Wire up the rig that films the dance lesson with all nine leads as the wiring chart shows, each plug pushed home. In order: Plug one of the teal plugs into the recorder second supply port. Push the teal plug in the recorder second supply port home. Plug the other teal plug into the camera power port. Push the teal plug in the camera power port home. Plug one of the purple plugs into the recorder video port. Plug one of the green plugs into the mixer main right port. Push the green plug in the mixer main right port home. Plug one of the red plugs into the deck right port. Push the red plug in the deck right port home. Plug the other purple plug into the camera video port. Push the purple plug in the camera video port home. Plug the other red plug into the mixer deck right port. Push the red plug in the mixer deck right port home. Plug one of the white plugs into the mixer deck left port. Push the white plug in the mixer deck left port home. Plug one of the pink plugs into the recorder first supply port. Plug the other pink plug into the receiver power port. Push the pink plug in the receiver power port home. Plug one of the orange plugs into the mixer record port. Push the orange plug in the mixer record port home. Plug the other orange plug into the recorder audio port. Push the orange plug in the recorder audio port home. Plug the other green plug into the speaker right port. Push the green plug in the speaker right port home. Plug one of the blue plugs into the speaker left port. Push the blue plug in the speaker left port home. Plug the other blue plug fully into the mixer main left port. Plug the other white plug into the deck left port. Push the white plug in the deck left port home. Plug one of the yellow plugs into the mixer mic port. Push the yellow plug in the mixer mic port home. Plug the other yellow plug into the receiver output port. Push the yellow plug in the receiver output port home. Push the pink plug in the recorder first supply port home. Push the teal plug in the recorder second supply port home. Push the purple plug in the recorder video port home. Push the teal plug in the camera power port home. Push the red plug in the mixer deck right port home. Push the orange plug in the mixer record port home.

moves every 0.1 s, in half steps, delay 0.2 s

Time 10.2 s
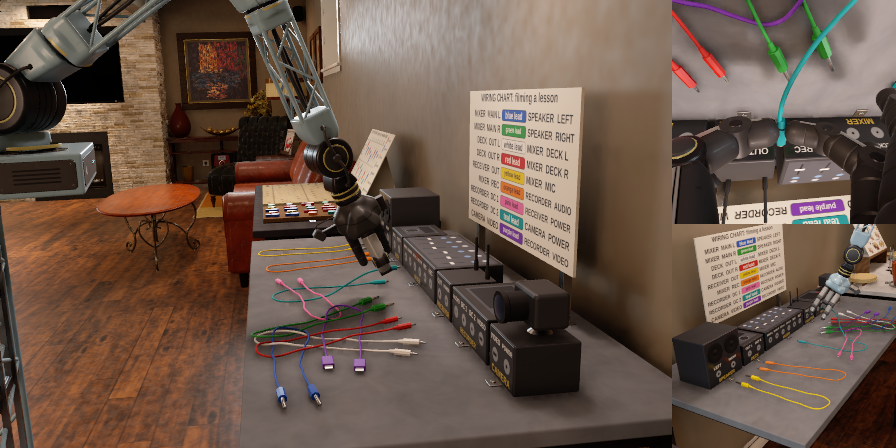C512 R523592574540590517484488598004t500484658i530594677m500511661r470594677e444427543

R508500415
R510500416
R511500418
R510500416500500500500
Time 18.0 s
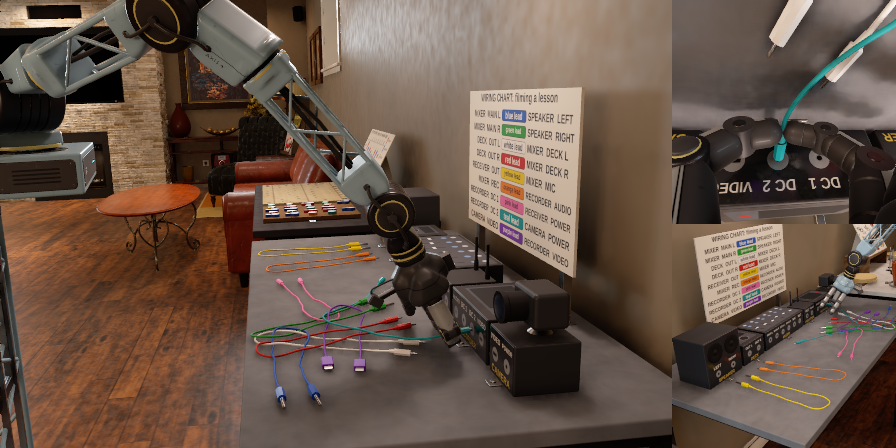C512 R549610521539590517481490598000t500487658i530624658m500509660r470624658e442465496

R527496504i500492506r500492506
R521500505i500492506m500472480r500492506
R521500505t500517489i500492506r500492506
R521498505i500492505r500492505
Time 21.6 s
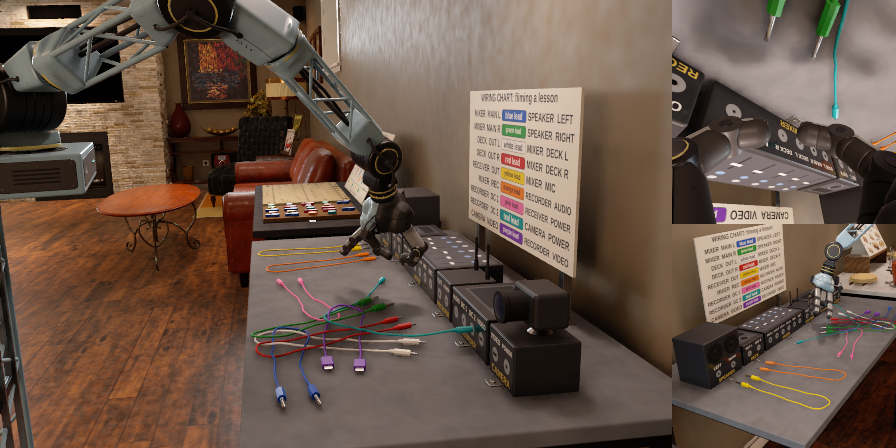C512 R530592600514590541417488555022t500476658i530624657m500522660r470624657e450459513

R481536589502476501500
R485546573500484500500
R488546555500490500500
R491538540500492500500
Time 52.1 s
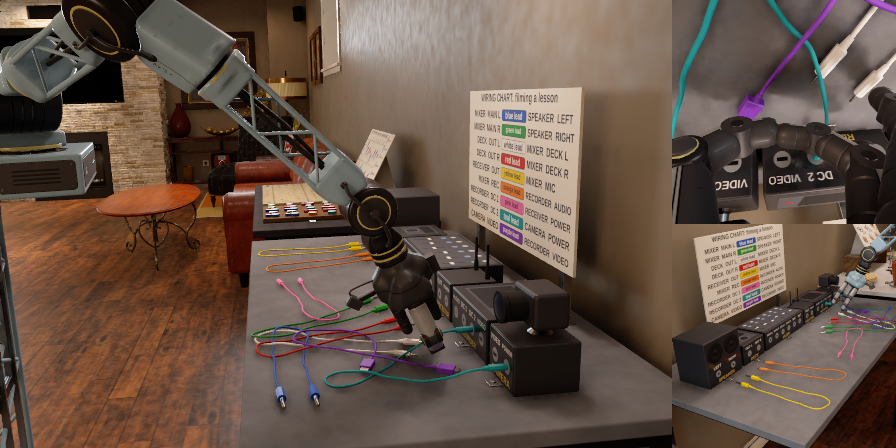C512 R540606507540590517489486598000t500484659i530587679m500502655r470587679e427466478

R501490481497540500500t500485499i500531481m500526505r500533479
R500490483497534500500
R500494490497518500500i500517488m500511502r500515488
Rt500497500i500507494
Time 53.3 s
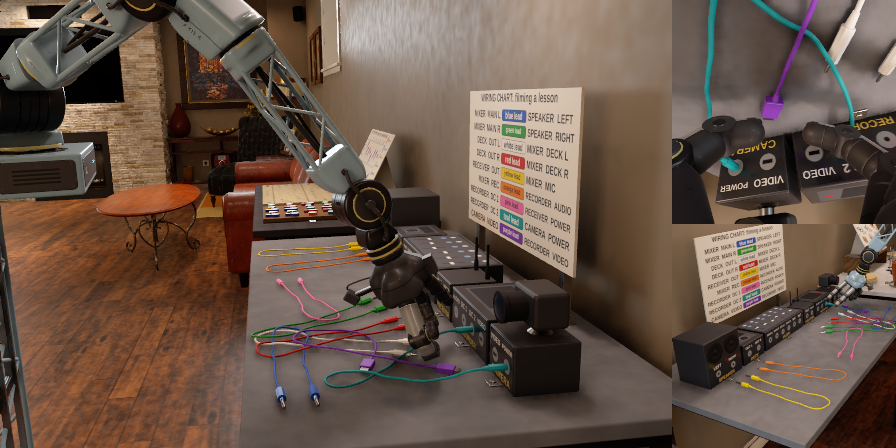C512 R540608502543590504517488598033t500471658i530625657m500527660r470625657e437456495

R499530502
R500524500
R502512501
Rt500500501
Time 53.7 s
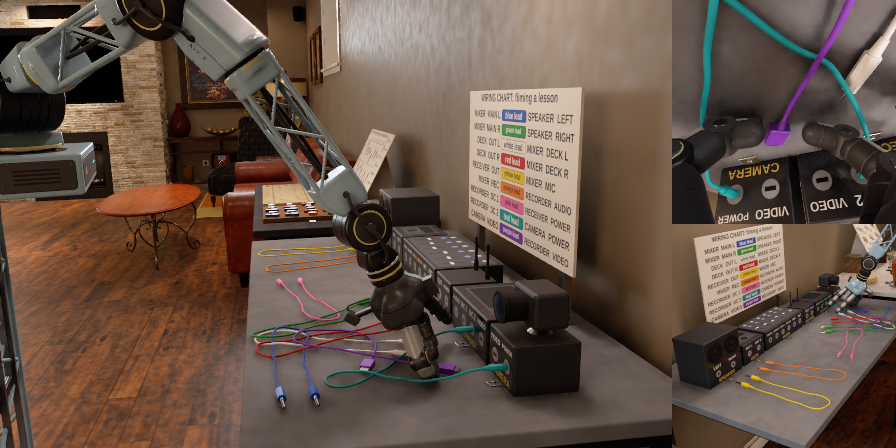C512 R540615501543590504516488598031t500472657i530625657m500526660r470625657e439461495

hold
hold
R500504503t500502501m500496500
R502502504t500504501m500495500
R502502504m500495500
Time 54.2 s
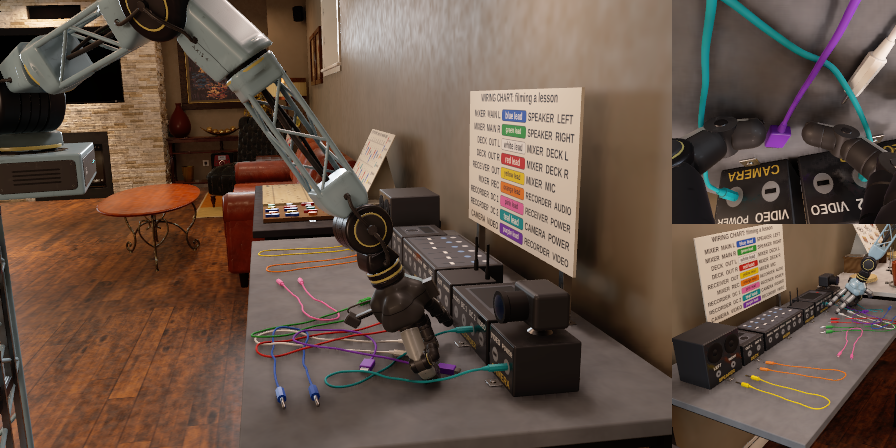C512 R540615501543590504516488598030t500472657i530625657m500526660r470625657e440461495

Rt500503501m500495500
Rt500503501m500495500
Rm500495500
Rt500503500m500495500
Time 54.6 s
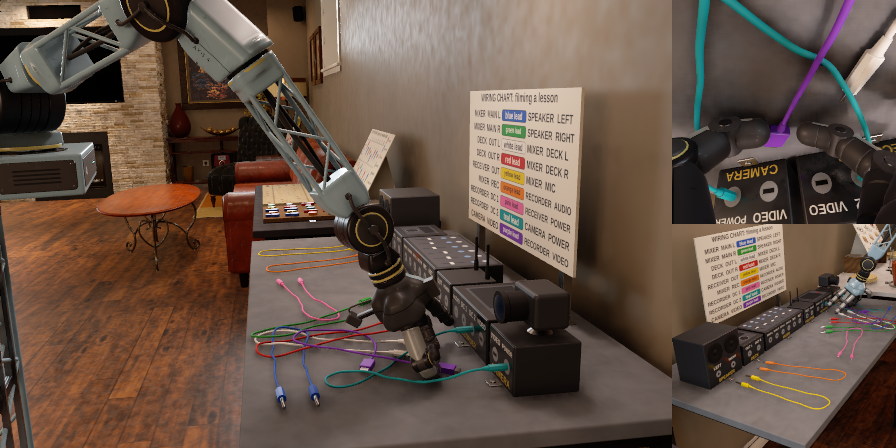C512 R540615502543590504516488598021t500476657i530625657m500520660r470625657e440461495

R499504502t500504500m500495500
Rt500504500m500495500
R499502502t500502499m500494497r500499501
R499498502t500509495i500496503m500483489r500494505
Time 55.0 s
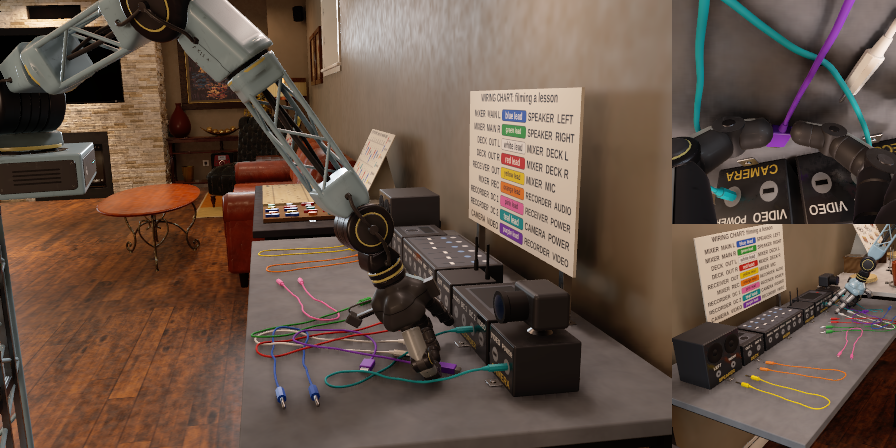C512 R540615502543590504516488598014t500479658i530625657m500516661r470625657e440461495

R499490502t500515490i500493506m500473480r500493506
R500482500t500517490i500493506r500492506
R500478500t500516491i500492506m500476486r500492506
R500476500t500513493i500492506m500482490r500492506
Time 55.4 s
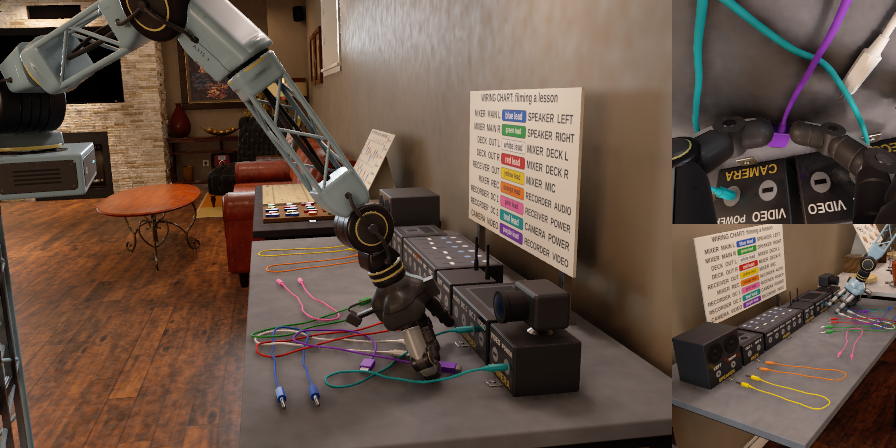C512 R540614502543590504516488598013t500478659i530620661m500515660r470619661e439460495

R500476500t500510494i500492506m500485493r500492505
Ri500492505r500492505
R500496500i500492505r500492505
R500500500i500492505m500485492r500492505
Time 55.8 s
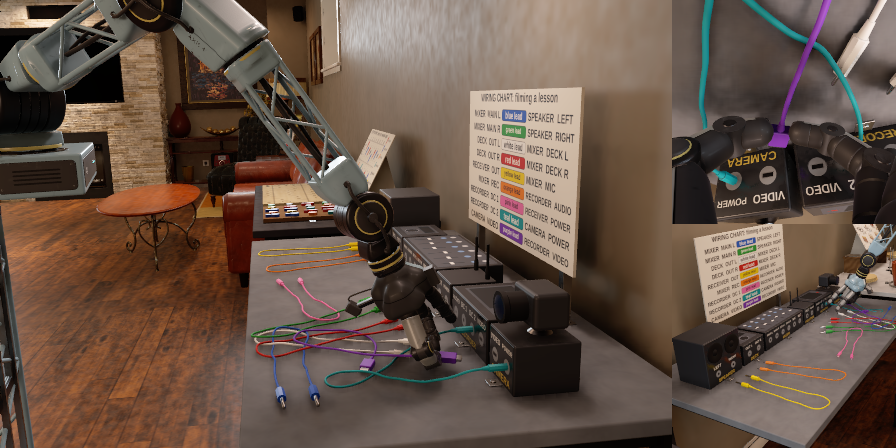C512 R540609502543590504516488598013t500478659i530611668m500514660r470610668e438457495

Ri500492504r500492505
Rr500492504
hold
R494488505500492500500i500496502r500496502
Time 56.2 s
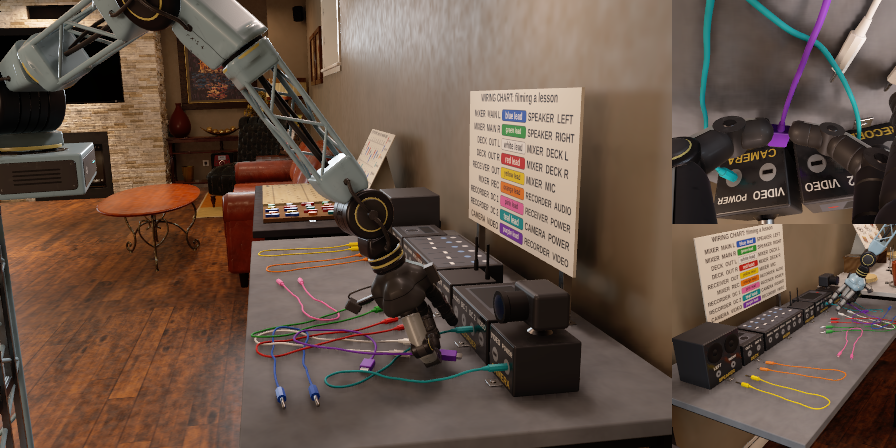C512 R540609502543590504516488598013t500478659i530601674m500514661r470601674e438457494

R484466513500478500500i500495502r500497501
R477462518503470500500t500512493i500496502m500484491
R479482519503466500500t500514492m500481489
R496508519503470500500t500515490m500478486
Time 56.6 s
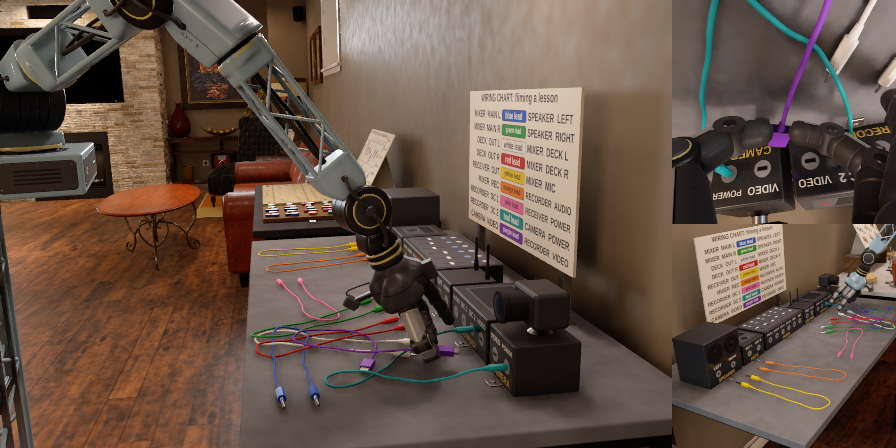C512 R538605504543590508506488599013t500478659i530596676m500514661r470595676e431456486

R523518519503478500500t500517489m500476484
R531514515503486500500t500519488m500473482
R519508508t500521486m500470479
Rt500519487i500499500m500472481
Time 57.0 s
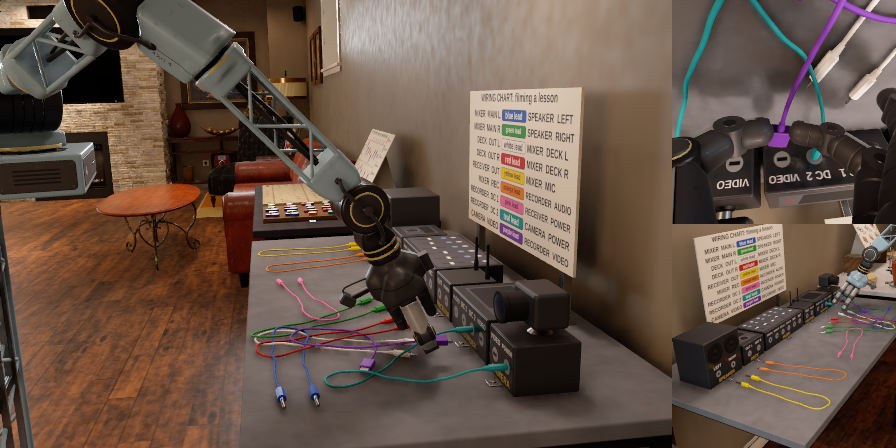C512 R540606508540590518487486598013t500478659i530595676m500515661r470594676e427468477

Rt500516489i500496501m500477485r500497501
Rt500513492i500495502m500482490r500494503
Rt500512492i500513493m500483490r500512494
Ri500518491r500518491
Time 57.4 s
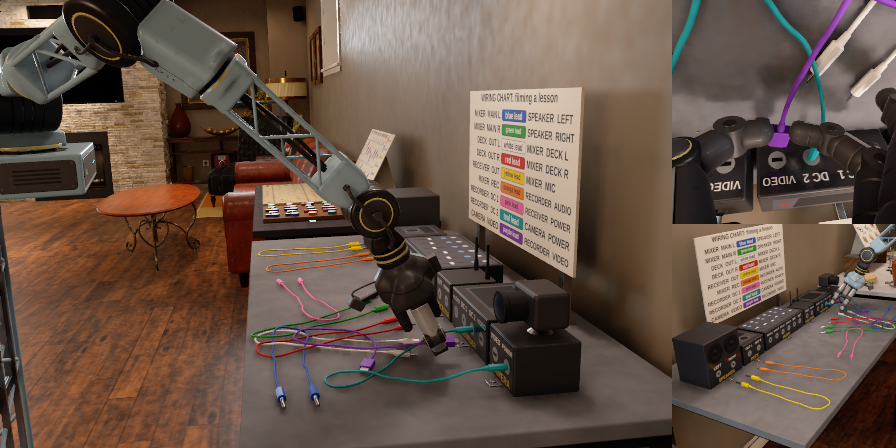C512 R541606508540590519486486598013t500478659i530592677m500515661r470593677e427469477

Ri500518490r500518490
Ri500517489r500517489
Ri500516488r500516488
Rr500514490
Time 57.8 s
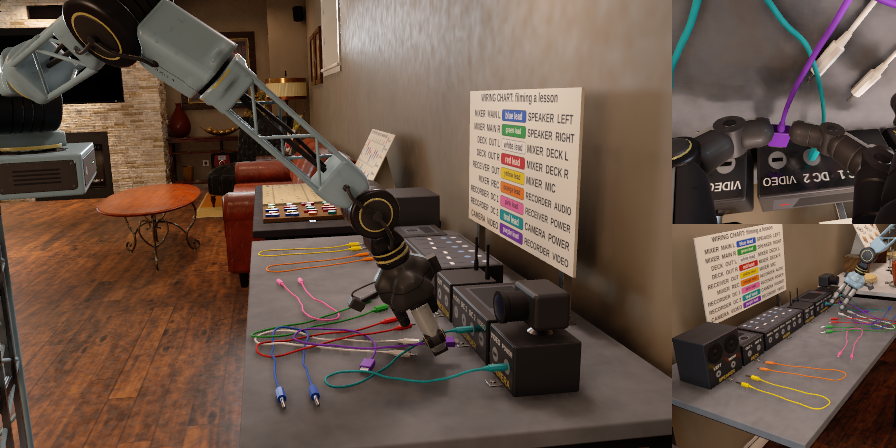C512 R541606508540590519486486598013t500478659i530609669m500515661r470609669e426469477

Ri500509493r500510492
hold
hold
hold
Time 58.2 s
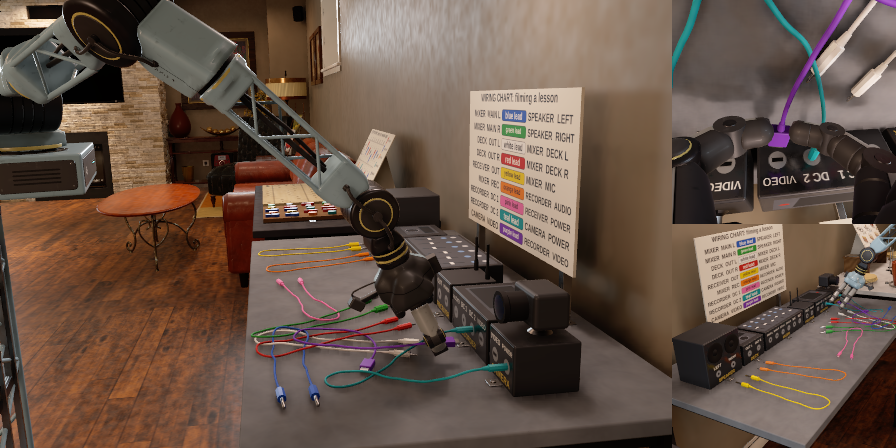C512 R541606508540590519486486598013t500478659i530625657m500515661r470626656e426469477

R519494504487496501500
R539490508478492499500
R545490512480494498500
R533500506488498499500
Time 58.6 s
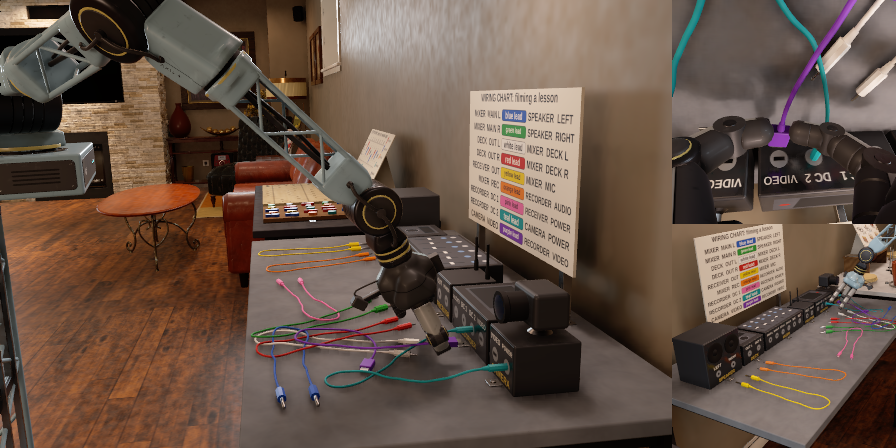C512 R545605509540591513483493598013t500478659i530625656m500515661r470626655e432466483

R524502500493498500500
R518508503
R515504503
R510500502
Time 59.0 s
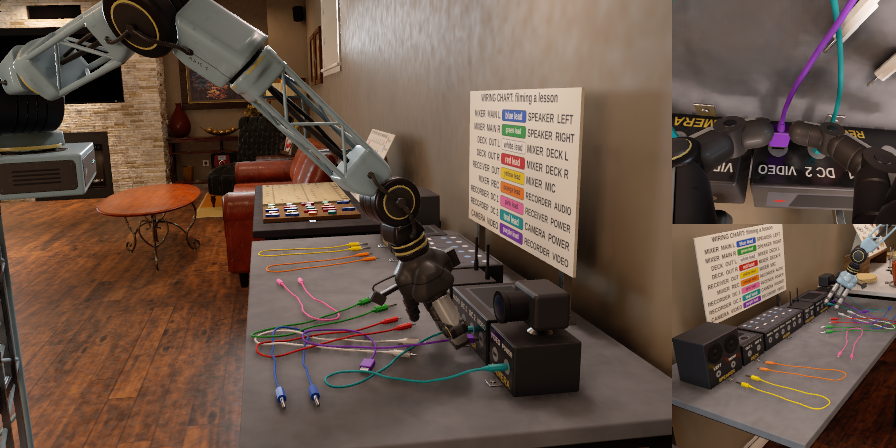C512 R550606509540591508481499598013t500479659i530625656m500515661r470626655e437466489

hold
R506500502
hold
hold
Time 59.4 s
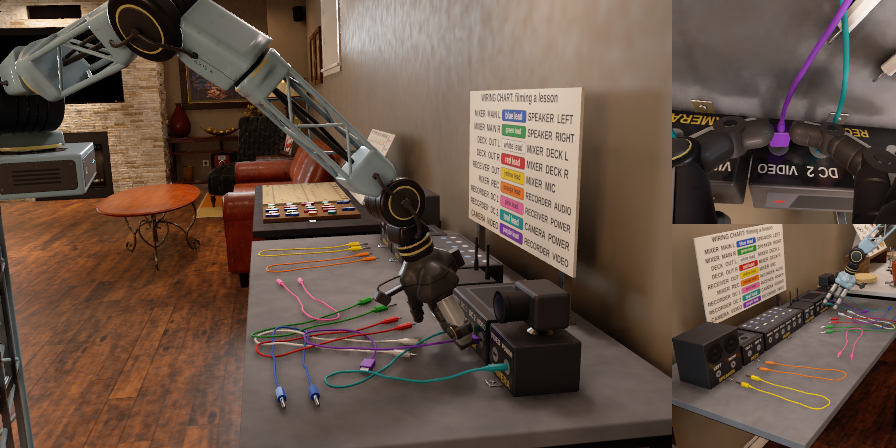C512 R551606509540591508481499598013t500479659i530625656m500515661r470626655e437467489

R509498501500502500500
R513498502500502503500
R517498504499502504500
R518500503
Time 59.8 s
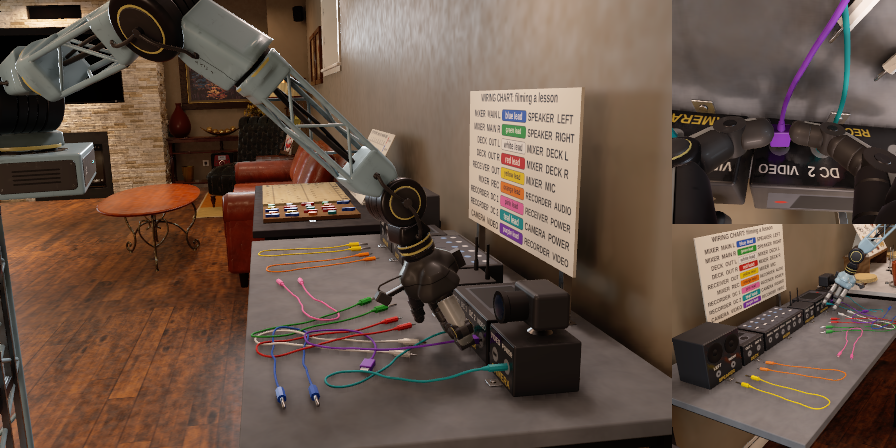C512 R552606509539592508482499598013t500479658i530625656m500515661r470626655e438468490

R517500504499502502500
hold
hold
R508502503
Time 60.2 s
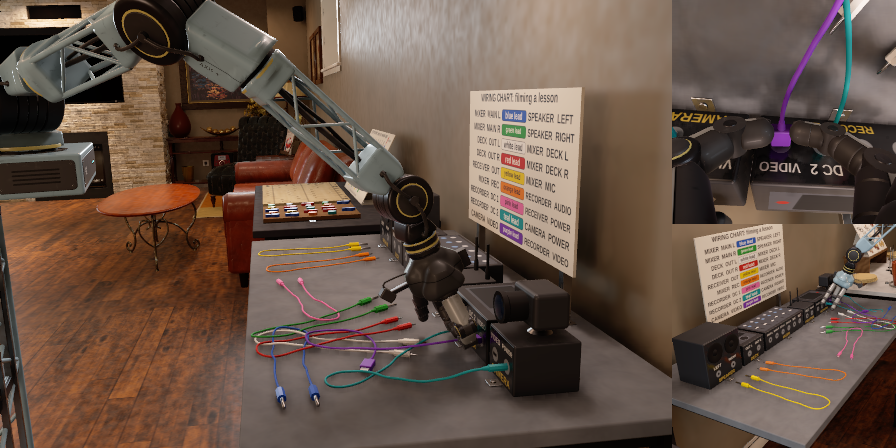C512 R553606510537593507484499599013t500479658i530625656m500515661r470626655e439468491

hold
hold
hold
R503500502t500506497m500491496
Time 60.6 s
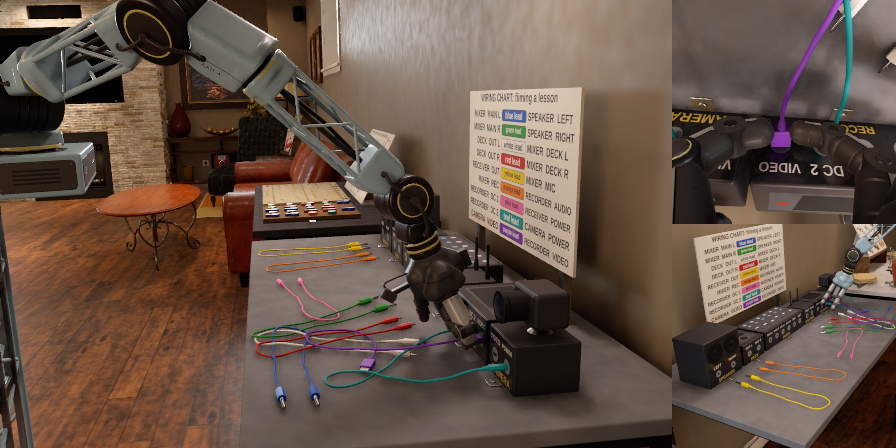C512 R553606510537592507484499599013t500479658i530625656m500515661r470626655e439468491

R502500501t500500499m500499500
R499500502t500499500m500501500
R494500501
R490502500t500498500m500502500
R487500498m500502500e489498488
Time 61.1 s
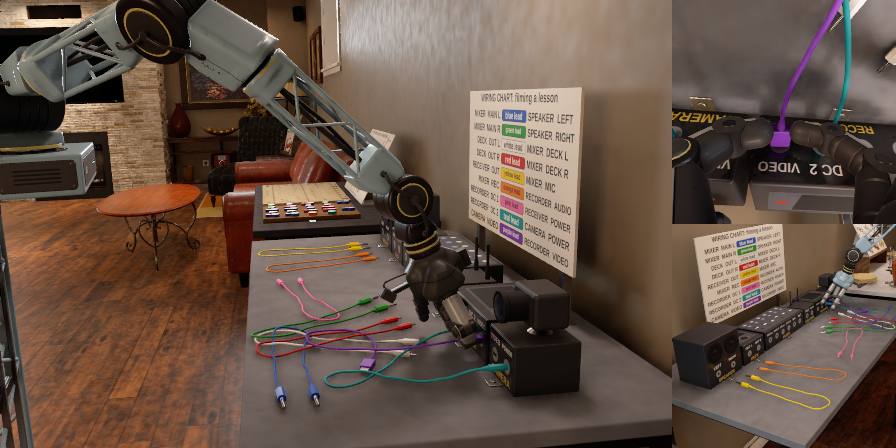C512 R553606510538592507483500599014t500478658i530625656m500516661r470626655e439468491

R488496499t500495500m500507500e489498488
R490494498m500507499r500499501e491494491
R493488500t500498500m500505499e494486498
R497480500e494484498
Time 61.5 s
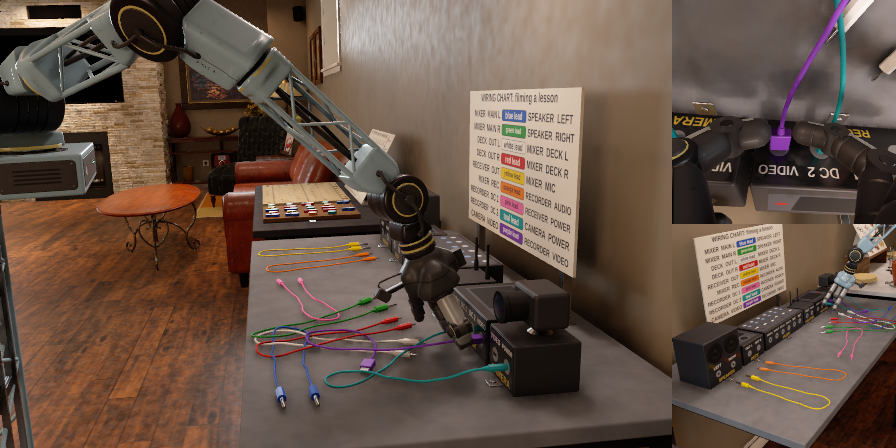C512 R550606509538592507483500599023t500475658i530625656m500521661r470626656e437467489

R500472500r500499501e492484497
R498466506502498501500e490478498
R484456537503492500500e486460502
R466448569503486500500e482446505
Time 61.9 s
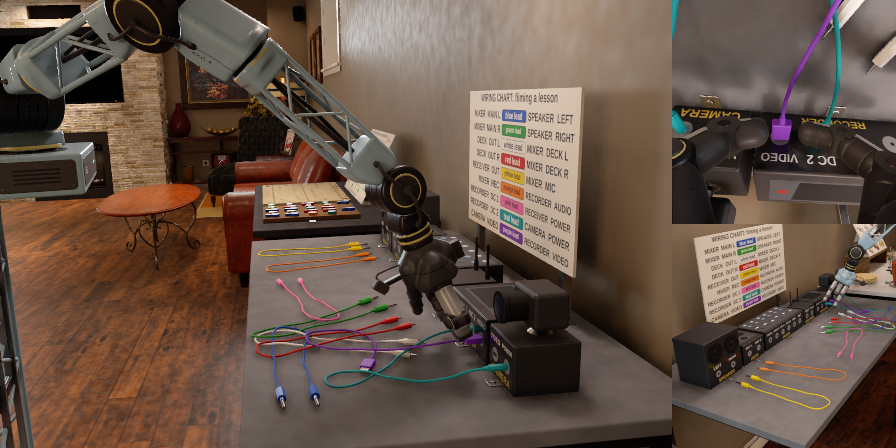C512 R550600510537592507483499599025t500474658i530625656m500523660r470625657e436463489

R452458596504480501500
R445476606504478501500
R442494613506476499500
R441498615507476500500
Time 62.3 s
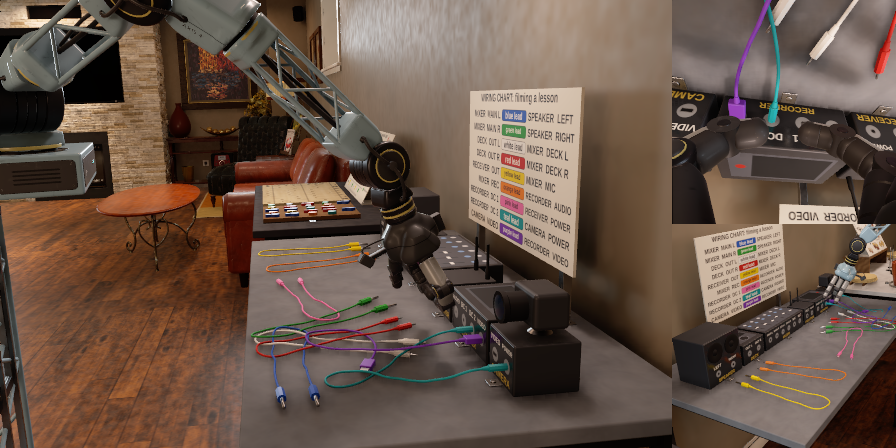C512 R541592528537592514471497596025t500474658i530625656m500523660r470625657e433452492

R441500615506476502500
R442500613506476502500
R441500615506476502500e507490517
R440502614506476502500e510496517
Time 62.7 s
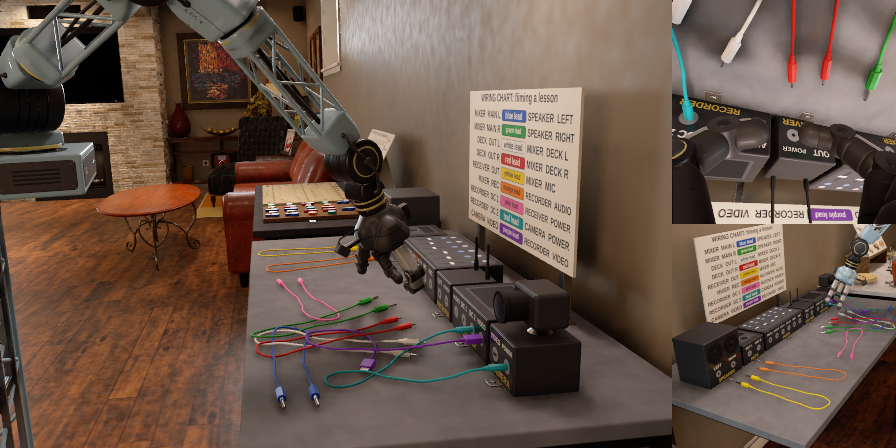C512 R529592552534591523455494589025t500474658i530625656m500523660r470625657e434445498

R444508607506478502500
R448518602506480502500
R455536588505482503500
R462548571503484502500
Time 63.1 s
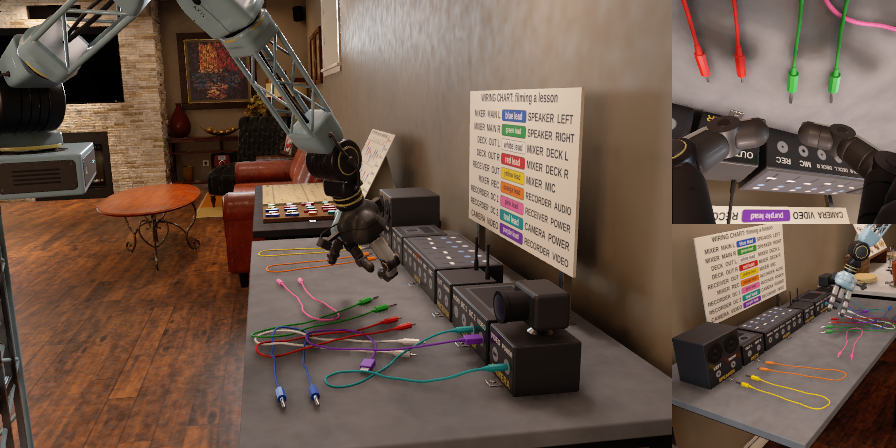C512 R516594575529590532441490580025t500474658i530625656m500523660r470625657e438443505

R472548551503488502500
R480538539502492501500
R489522519502496501500
hold
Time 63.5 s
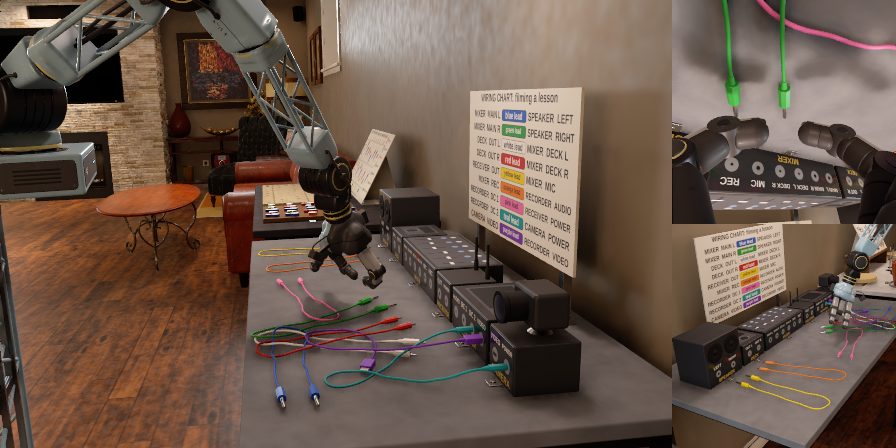C512 R510603587524590536435488575025t500474658i530625656m500523660r470625657e445448512

hold
hold
R500510503500506500500
R499518502500514500500
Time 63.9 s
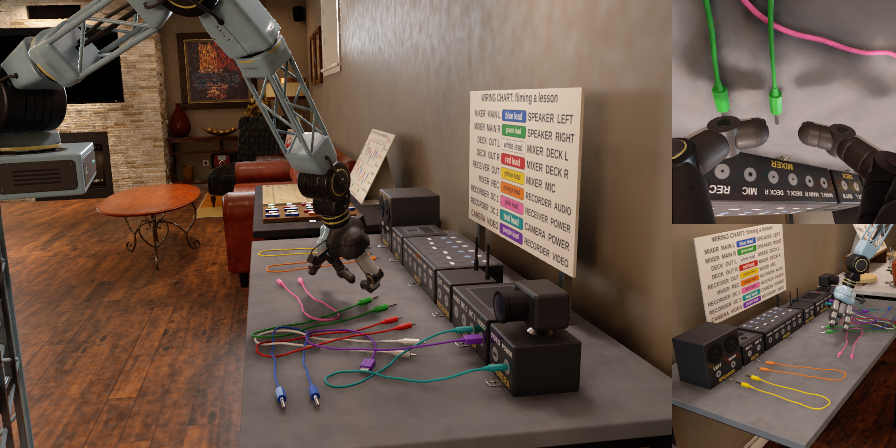C512 R510604588524590536434488574025t500474658i530625656m500523660r470625657e445449512

R498522503500516500500
R500518503500518500500
R503520500498520499500
R503522502498520499500
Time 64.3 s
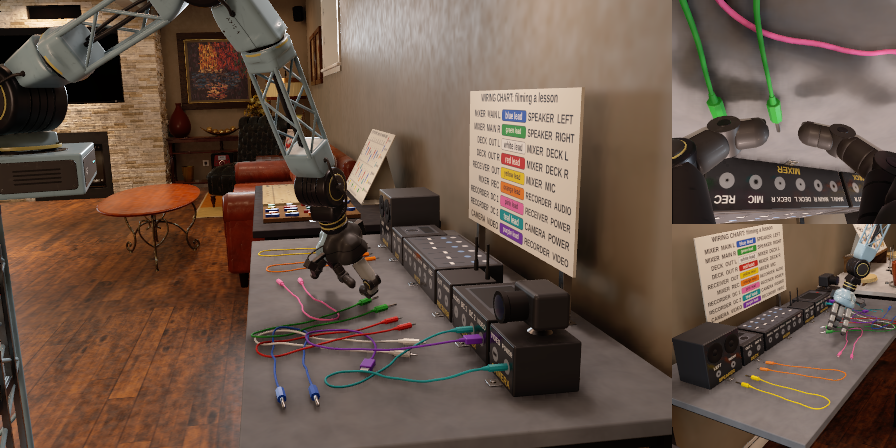C512 R509608588527590534443487581025t500474658i530625656m500523660r470625657e450443530

R503522502498516499500
R501520498498510499500
R500520497e509510529
R498520499e509514511
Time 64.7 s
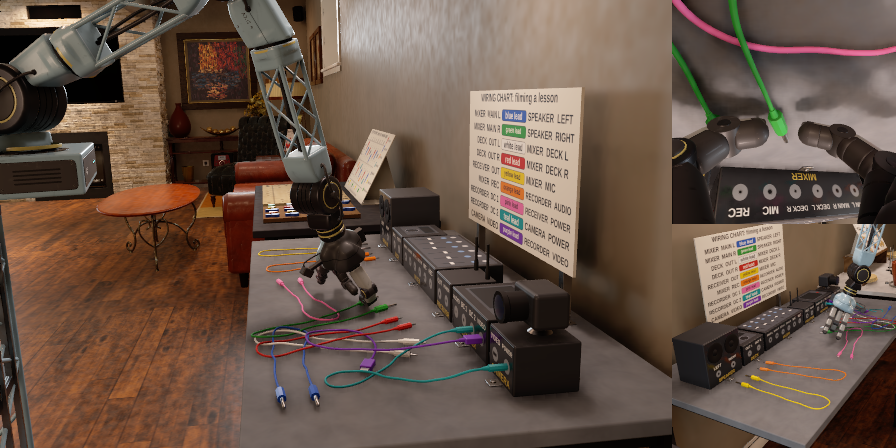C512 R510613588532590531452487587025t500474658i530625656m500523660r470625657e454442549

R500514500e506510509
R500506500
hold
hold
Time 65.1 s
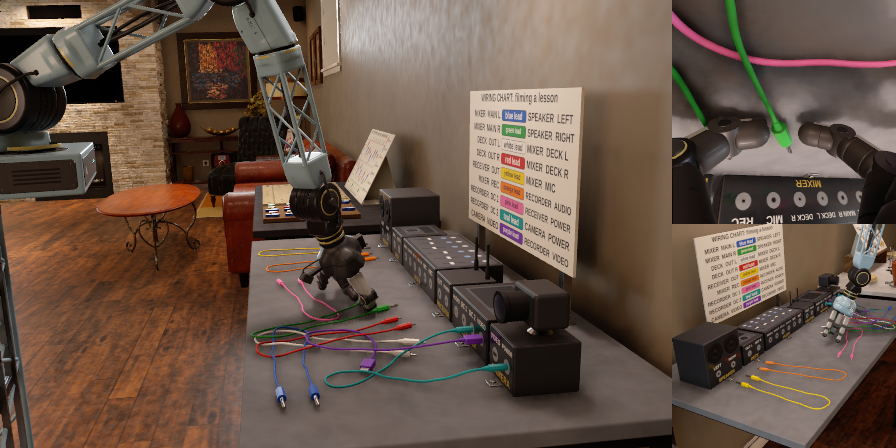C512 R510615588532590530453488587024t500475657i530625656m500523660r470625657e455443551

hold
R500504500t500503501m500496500
R501502498t500504501m500495500
Rm500495500
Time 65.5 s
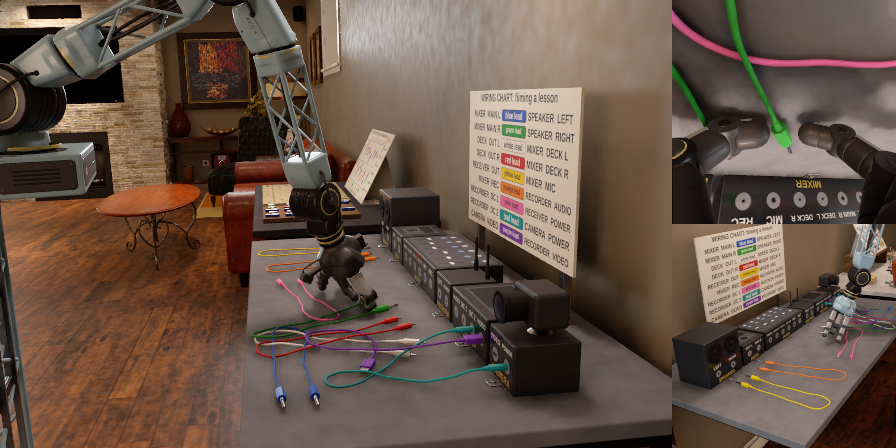C512 R510615588532590530453488587024t500475657i530625656m500522660r470625657e455443551

Rt500503501m500495500
Rt500503501m500495500
Rm500495500
Rt500503500m500495500
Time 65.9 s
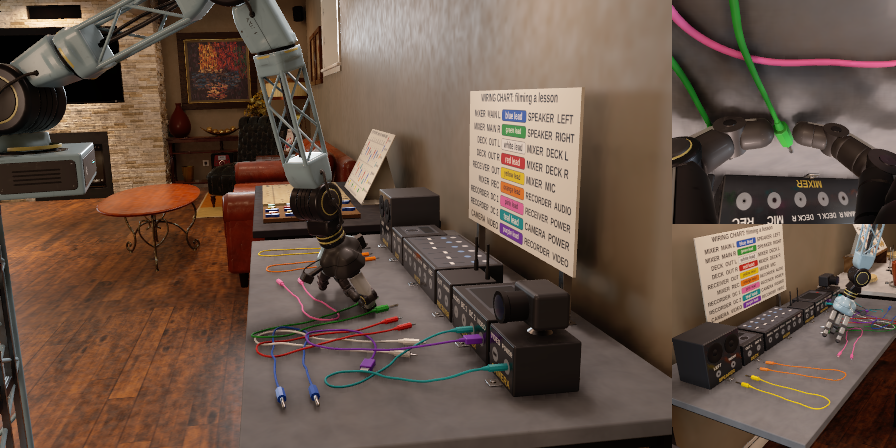C512 R510615588532590530453488587013t500480658i530625656m500516660r470625657e455444550

Rt500501500m500495500
Rt500505497i500496503m500490494r500498502
R498502499t500512493i500493506m500480486r500495504
R498496499t500517489i500493506m500472478r500491507
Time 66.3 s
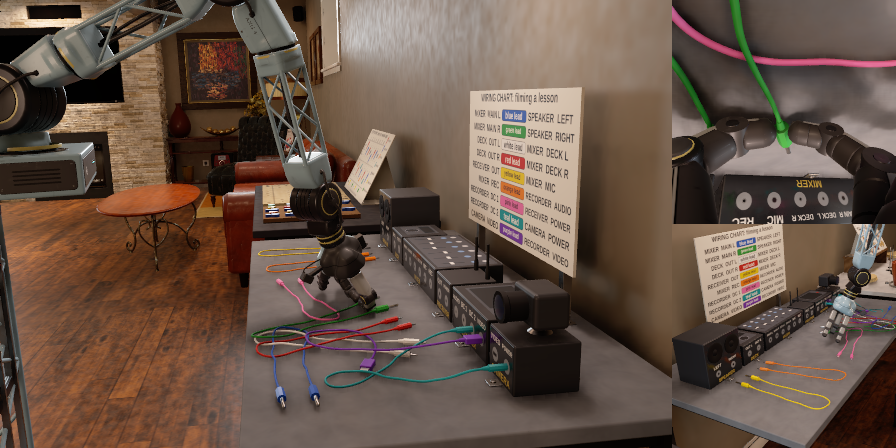C512 R510615588532590530452488587009t500481658i530624657m500513661r470625657e455444550

R500490500t500515491i500492506m500475482r500492507
R500482500t500514493i500492506m500477486r500492506
R500478500t500510495i500492506m500482490r500492506
R500476500t500508496i500492505m500486492r500492505
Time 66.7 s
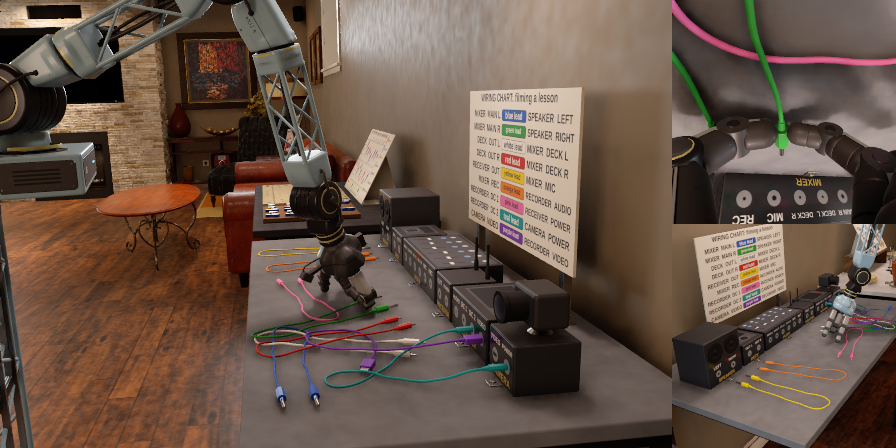C512 R510613588532590530452488587007t500482657i530615665m500513660r470615665e454442549

R500478500i500492505r500492505
R500486500i500492505m500486491r500492505
Ri500492505r500492505
Ri500492505r500493504
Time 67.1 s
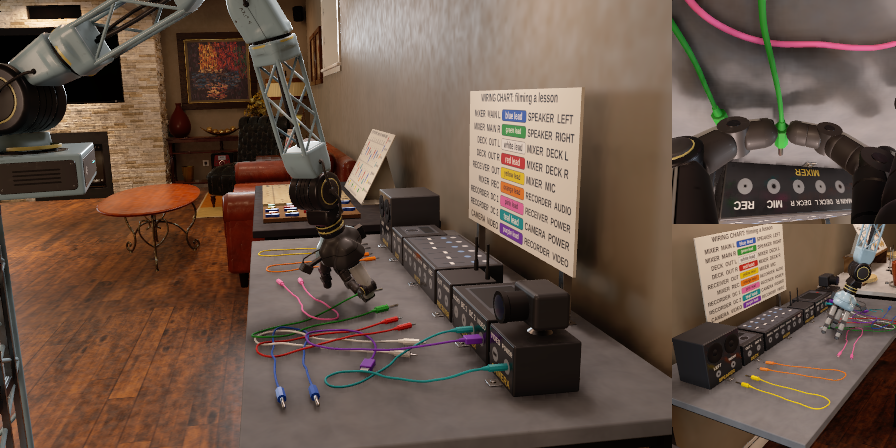C512 R510609588532590530453488587007t500482658i530606671m500512661r470606671e452439547

hold
R500496503
R504482515500502500500
R505464531500506500500
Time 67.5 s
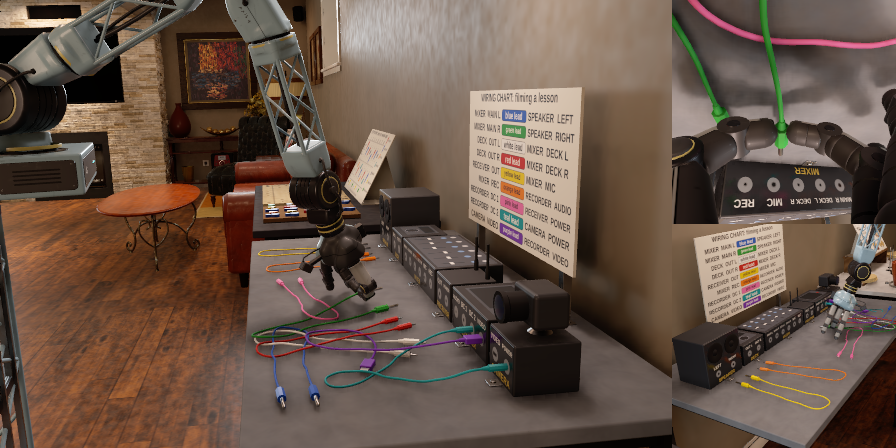C512 R510609588532590530452488587007t500482658i530598675m500512661r470599675e452439547

R509446550498510499500
R512440562496512499500t500509495i500500499m500484490r500499500
R513450572496512499500t500511494m500481488
R512466577497514500500t500514492m500478485r500499500
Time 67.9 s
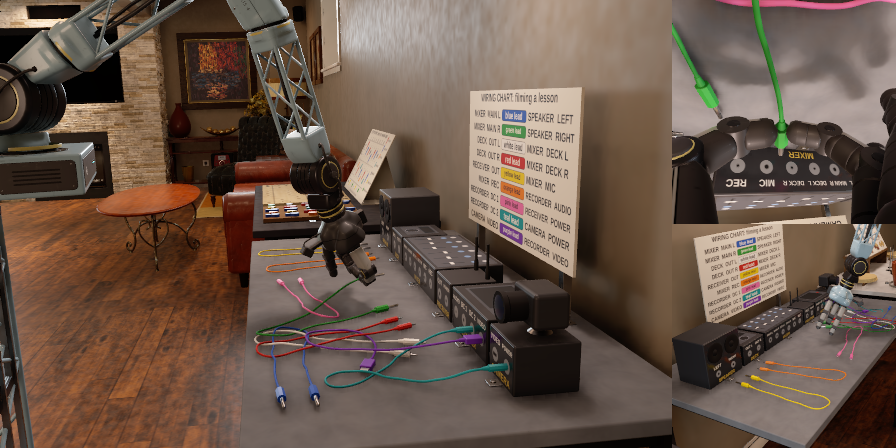C512 R512599597534590527458489590007t500482658i530598676m500512661r470599675e448430558

R513482582497516498500t500515491i500498501m500475482r500497501e484486616
R513492590497516498500t500517490i500497501m500473480e484496623
R513500590497516498500t500518489m500471478e485506626
R514506588496516499500t500519488m500470477e481514624
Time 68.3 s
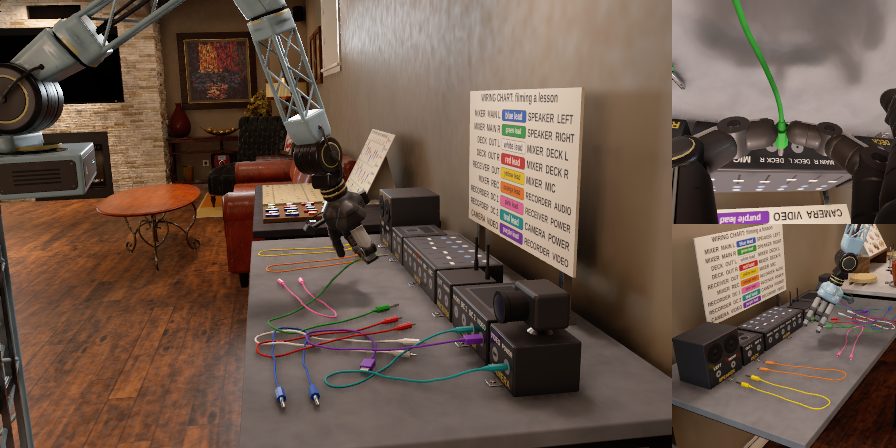C512 R515594614537590522468490594007t500482658i530596676m500512661r470596676e445427580

R514516578496516499500e482524619
R515528572496514499500e485534609
R518536561497512498500e491542596
R518542551497510498500e495548584
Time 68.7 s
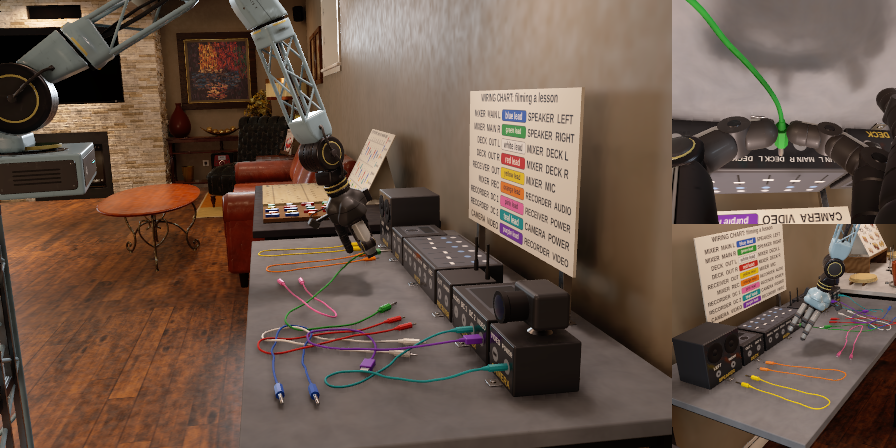C512 R518598631539591516479493597007t500482658i530594676m500512661r470595676e442431603

R516540540497508498500
R513534534498506499500
R508524523498504499500t500518489m500471479r500499501
Rt500516491i500499501m500474482r500498501
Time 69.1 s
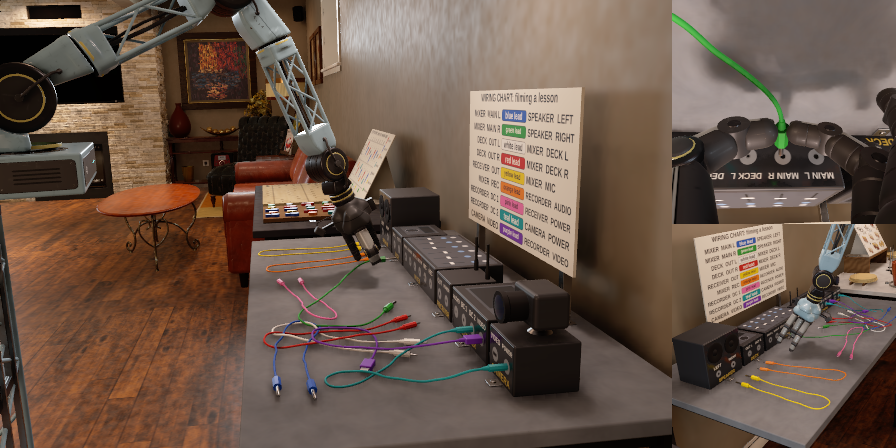C512 R521606640540591512485494599007t500482658i530594676m500512661r470595676e442441617

Rt500513493i500496502m500478486r500495502
Rt500510495i500495502m500483490
Rt500509495i500498501m500484490r500498500
Ri500501500r500501499
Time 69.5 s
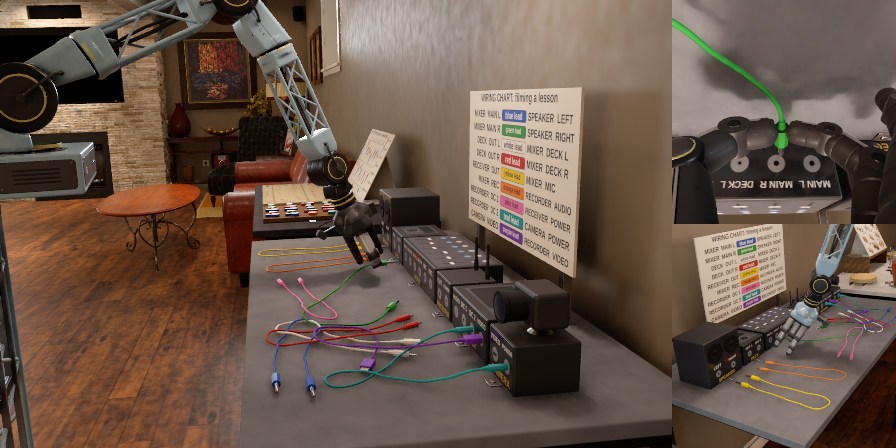C512 R522607641541591511485495599007t500482658i530592677m500512661r470591678e441442619

R504498501
R522496501501506498500i500502499r500503499
R539494500501510496500
R539498503
R529504503
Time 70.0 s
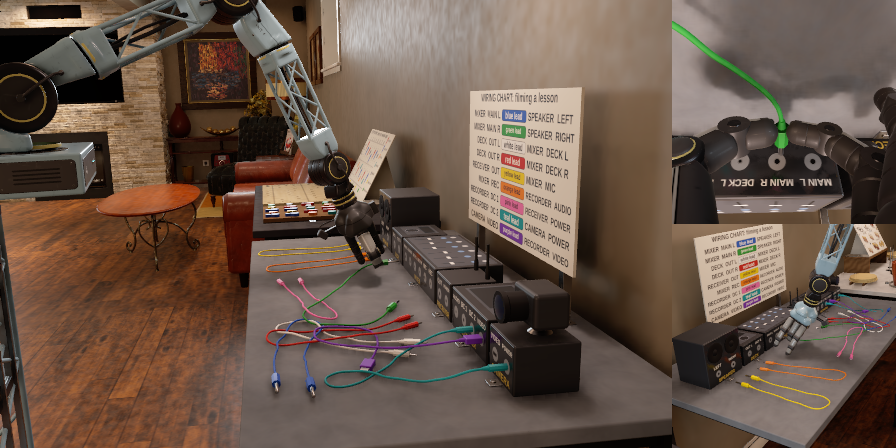C512 R525607641542590510488495599007t500482658i530593677m500512661r470593677e442443620

R520508502
R516506501
hold
hold
